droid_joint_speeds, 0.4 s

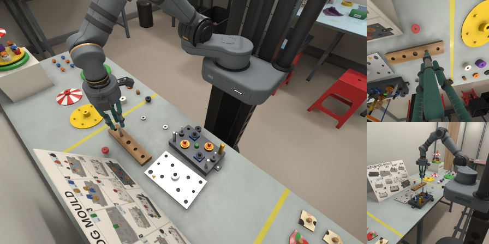R joints 59 -53 40 97 -13 51 -49, 531 -175 103, -1 0 -100, 50 -87 -1, 26. Torso joints 768. Base. Camera 694 293 657, -48 -41 -78, -67 74 3

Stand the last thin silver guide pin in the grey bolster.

[0.01, -0.01, 0.09, 0.01, 0.04, -0.13, 0.04, 0.79, 0.000, 0.000, 0.000, 0.000]
